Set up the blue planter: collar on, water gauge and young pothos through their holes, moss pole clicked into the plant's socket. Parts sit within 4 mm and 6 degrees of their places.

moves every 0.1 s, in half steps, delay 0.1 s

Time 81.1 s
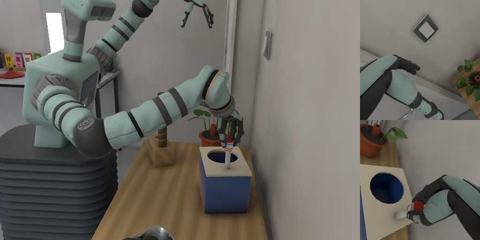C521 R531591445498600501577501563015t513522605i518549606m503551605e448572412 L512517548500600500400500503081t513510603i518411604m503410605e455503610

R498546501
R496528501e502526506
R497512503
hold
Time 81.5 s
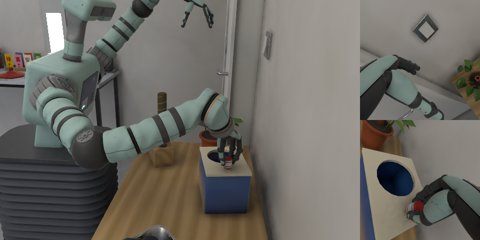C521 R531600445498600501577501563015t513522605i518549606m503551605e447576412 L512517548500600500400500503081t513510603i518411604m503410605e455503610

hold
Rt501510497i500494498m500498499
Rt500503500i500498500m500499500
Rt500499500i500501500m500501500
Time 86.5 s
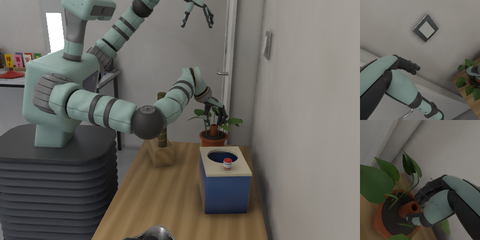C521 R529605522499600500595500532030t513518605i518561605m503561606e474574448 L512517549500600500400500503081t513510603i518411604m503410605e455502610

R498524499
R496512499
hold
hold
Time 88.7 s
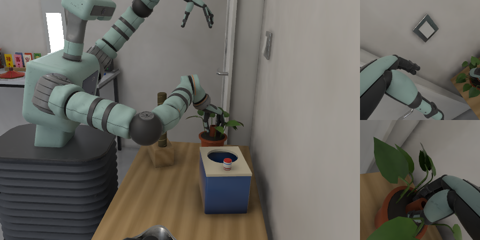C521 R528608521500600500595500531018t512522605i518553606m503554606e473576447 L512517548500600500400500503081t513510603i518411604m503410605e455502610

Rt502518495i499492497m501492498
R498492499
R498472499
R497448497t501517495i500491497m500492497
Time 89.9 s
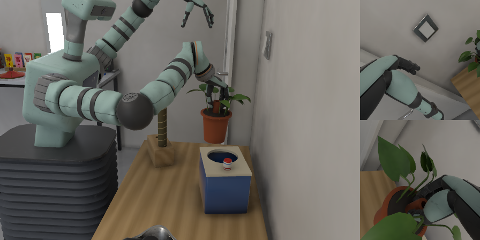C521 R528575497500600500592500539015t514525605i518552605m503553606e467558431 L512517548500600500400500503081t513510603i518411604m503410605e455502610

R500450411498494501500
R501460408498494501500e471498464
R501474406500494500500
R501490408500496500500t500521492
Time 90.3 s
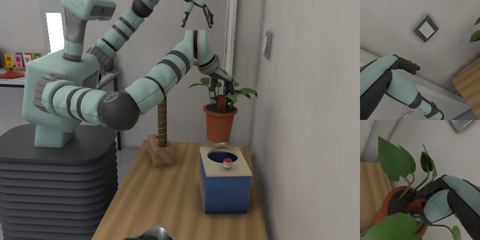C521 R529567476500600500590500543015t514525605i518552605m502553606e459557421 L512517548500600500400500503081t513510603i518411604m503410605e455503610

R502506427498496499500
R501520452
R500514477
R499500496500500500500
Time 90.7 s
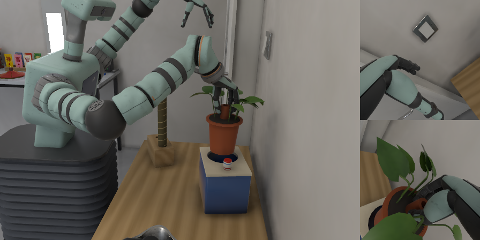C521 R529571464500600500589500545015t513525604i518552605m502553606e454559416 L512517548500600500400500503081t513510603i518411604m503410605e455503610

R497494503
hold
R497498503
R499516504
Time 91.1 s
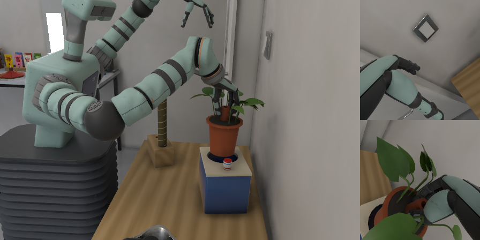C521 R529571464500600500589500545015t513525604i518552605m502553606e454560416 L512517548500600500400500503081t513510603i518411604m503410605e455503610

R502538506
R499554504
R497560503
R494554502t499521492
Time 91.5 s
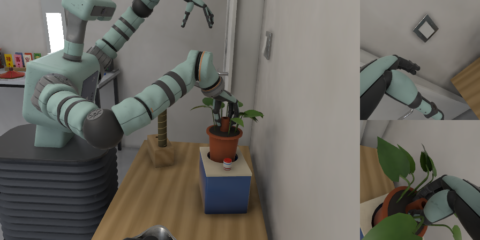C521 R530583465500600500589500545015t513525604i518552605m502553606e452566415 L512517548500600500400500503081t513510603i518411604m503410605e455503610

R494544502
R496534501
R497524503
R497510503
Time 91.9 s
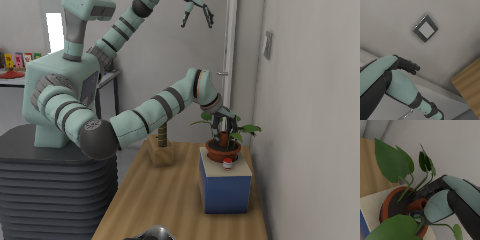C521 R529593465500600500589500545015t512525604i518552605m502553606e451571414 L512517548500600500400500503081t513510603i518411604m503410605e455503610

hold
hold
hold
hold
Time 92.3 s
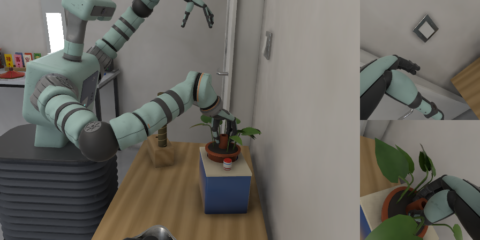C521 R529593465500600500589500545015t512525604i518552605m502553606e451571414 L512517548500600500400500503081t513510603i518411604m503410605e455503610

hold
R497492505
hold
hold
hold
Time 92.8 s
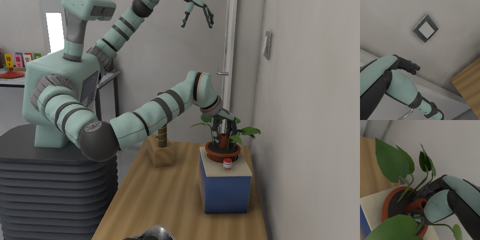C521 R529593465500600500589500545015t512525604i518552605m502553606e451571414 L512517548500600500400500503081t513510603i518411604m503410605e455503610

R498502501t500518494i499490496m501491496
R498510499t499515495i499492497m501492496
R498512501t499513496i500493498m501493497
R499510502t499512496i500494498
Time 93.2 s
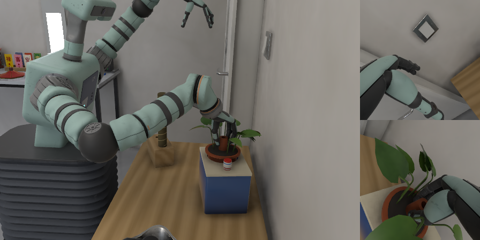C521 R529595465500600500589500545016t512524604i517552605m503553606e450572414 L512517548500600500400500503081t513510603i518411604m503410605e455503610

R499508502t499511497i500495499m501494498
R496508501t499510497
hold
Ri500496498
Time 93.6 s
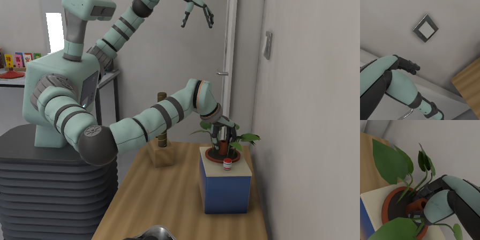C521 R529599465500600500589500545017t512523604i518552605m503553606e450573414 L512517548500600500400500503081t513510603i518411604m503410605e455503610

Rt499510498
hold
R499496502t499507498i500497499m500496498
Rt500502499i500499500m500498499
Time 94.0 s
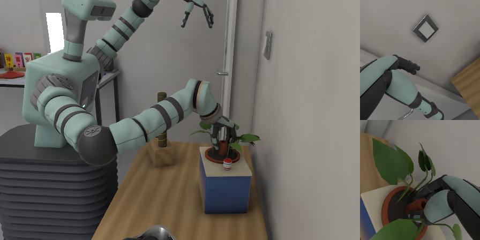C521 R530598465500600500589500545017t512523605i518552605m503553606e450573414 L512517548500600500400500503081t513510603i518411604m503410605e455503610

Rt500499500i500501500m500501500
Rt500499500
Rt500498500i500502500m500502500
Rt500498500i500503500m500503500
Rt500496500i500504500m500504500
Ri500504500m500503500
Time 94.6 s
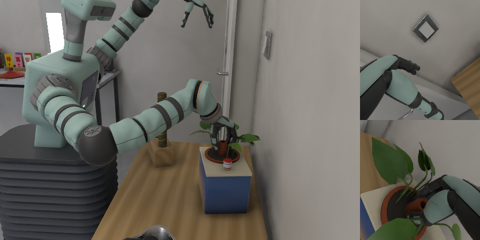C521 R530598465500600500589500545024t512520605i518555605m503557606e450574414 L512517548500600500400500503081t513510603i518411604m503410605e455503610

Ri500504500
Rt500499500
R496492501i499500500
R496466501i500499500
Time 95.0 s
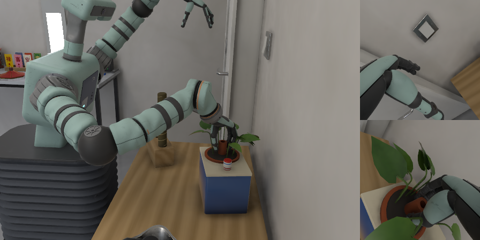C521 R529598465500600500589500545028t512518605i518559605m503559606e450573414 L512517548500600500400500503081t513510603i518411604m503410605e455503610

R499436502
R499414502t500502499m500501499
R495404505m500500499
R486416516500496500500t500502500
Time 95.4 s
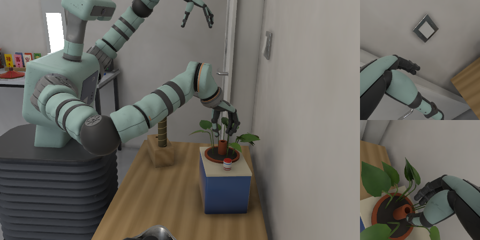C521 R529582465500600500589500545026t512519604i518558605m503559605e452565415 L512517548500600500400500503081t513510603i518411604m503410605e455503610

R472434533500492500500i500501500
R455450554500490500500
R440460569500488500500
R432466575500486500500
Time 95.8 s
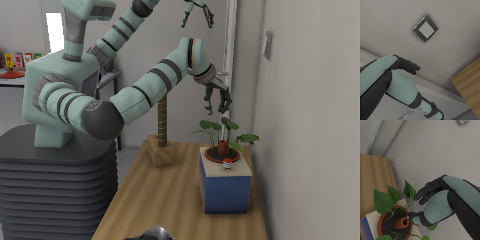C521 R522571474500600500586500550026t512520605i518558605m503559605e454559416 L512517548500600500400500503081t513510603i518411604m503410605e455503610

R428470578500486500500e514484515
R425474579501486502500e517486516
R424478577501486502500
R423478573501486502500
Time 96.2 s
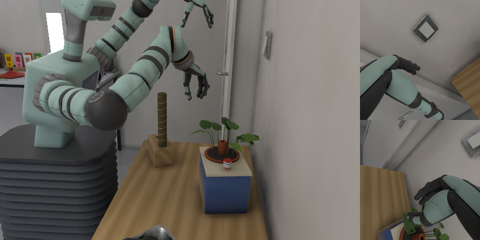C521 R505565492501600499580500560026t512520605i518559605m503559605e456553419 L512517548500600500400500503081t513510603i518411604m503410605e455503609

R423478573502486501500
R420482572502486501500
R422486570500486500500
R433494556501488502500
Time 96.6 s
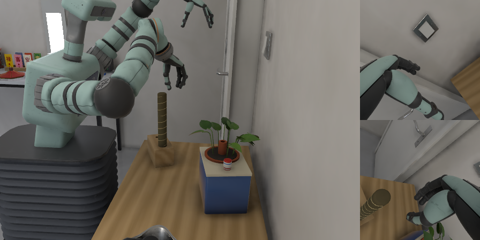C521 R488562507501600499574500568026t512520605i518559605m503559605e460546424 L512517548500600500400500503081t513510603i518411604m503410605e455503609

R449504541502490501500
R471504523
hold
hold
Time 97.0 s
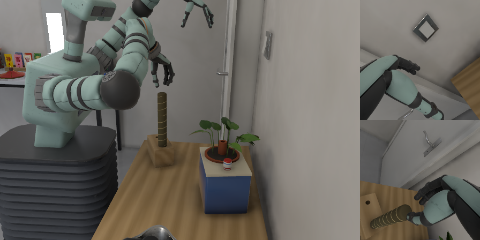C521 R481562513500600500571500571026t512520605i518559605m503559605e462545427 L512517548500600500400500503081t513510603i518411604m503410605e455503609

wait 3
R498498501
hold
R498498501
hold
hold
R498506501t500494500i500506500m500506500
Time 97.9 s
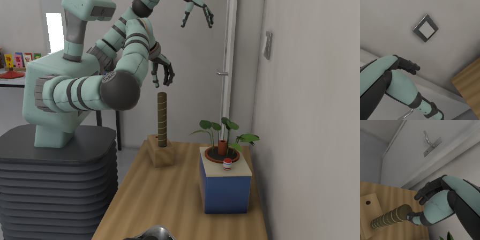C521 R482563513500600500571500571026t512520605i518559605m503559605e462545427 L512517548500600500400500503081t513510603i518411604m503410605e455503610

R498514499498500501500t500492500i500508500m500508500
R498518499e506524500
R498520499e503524497
R498526501e503526495
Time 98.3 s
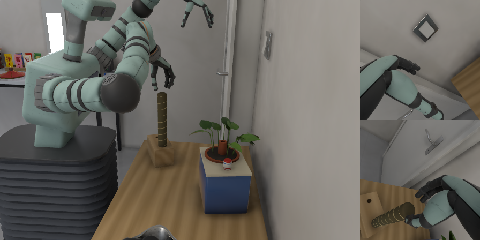C521 R482566512500600500571500571040t512513605i518566605m503566605e462548426 L512517548500600500400500503081t513510603i518411604m503410605e455503610

R498534501
R498532501
R498524501
hold
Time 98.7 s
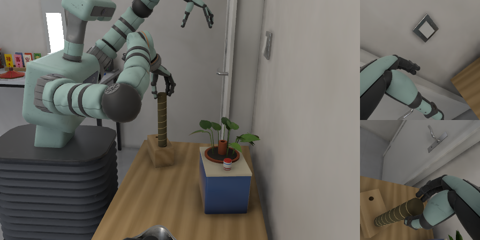C521 R482574512500600500571500571042t512512605i518566605m503567605e462553425 L512517548500600500400500503081t513510603i518411604m503410605e455503610

R496500501
hold
hold
Rt501504500i500498500m500497500
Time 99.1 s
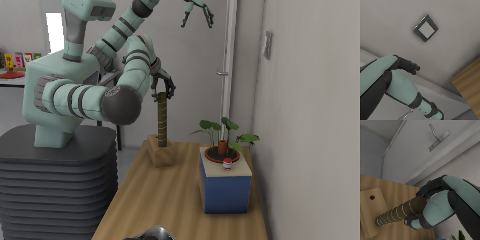C521 R482575512500600500571500571041t512512605i518566605m503567605e462553425 L512517548500600500400500503081t513510603i518411604m503410605e455503610

Rt501506500i500495500m500495500
hold
Rt500505500i500496500m500495500
Rt500504500i500496500m500495500
Rt500504500i500496500m500495500
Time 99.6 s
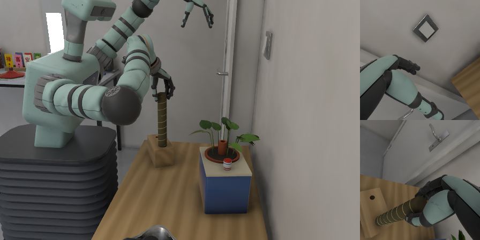C521 R482575512500600500571500571031t513518605i518562605m503562605e462553425 L512517548500600500400500503081t513510603i518411604m503410605e455503610

Rt500499500i500496500m500498500
Rt500503499i500499500
Rt500510498i499496499m500498499
Rt501516496i499494498m501496498
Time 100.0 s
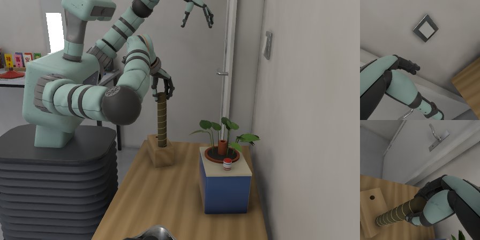C521 R482575512500600500571500571028t513518605i518559605m503559605e462553425 L512517548500600500400500503081t513510603i518411604m503410605e455503610

R498492501t501516496i499492498m501495498
R498466501i500491498m500494498
R498438501
R499420502
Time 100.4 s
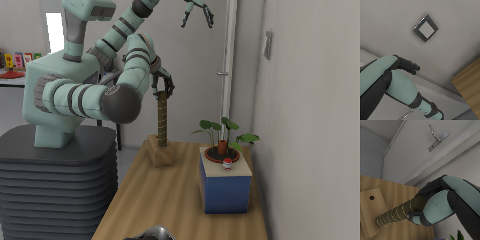C521 R482570512500600500571501571025t513521604i518559605m503559605e462549426 L512517548500600500400500503081t513510603i518411604m503410605e455503609

R500410500
R511408489
R524408475e493468504
R537412463
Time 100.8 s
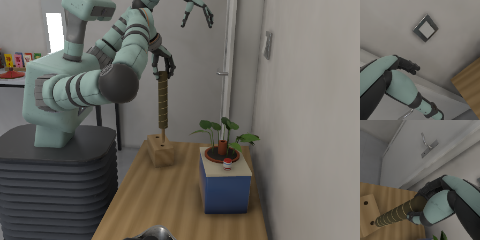C521 R483553511500600499571501571025t513521604i518559605m503559605e461540427 L512517549500600500400500503081t513510603i518411604m503410605e455503610

R547416454
R552422448
R555426445
R559432442499502498500
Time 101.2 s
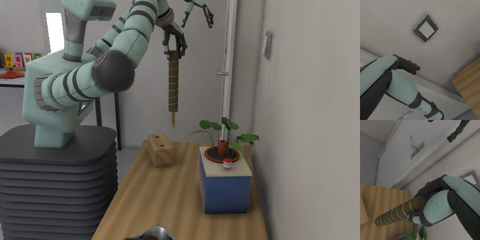C521 R495533500499600500570501571025t513521604i518559605m503559605e458532428 L512517548500600500400500503081t513510603i518411604m503410605e455503610

R562438439
R563444437
R567450434
R570460431
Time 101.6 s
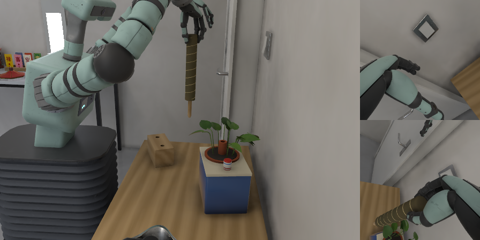C521 R509521486499600500571500571025t513521604i518559605m503559605e459528432 L512517548500600500400500503081t513510603i518411604m503410605e455503610

R569470429
R567484429
R561502435
R541526455
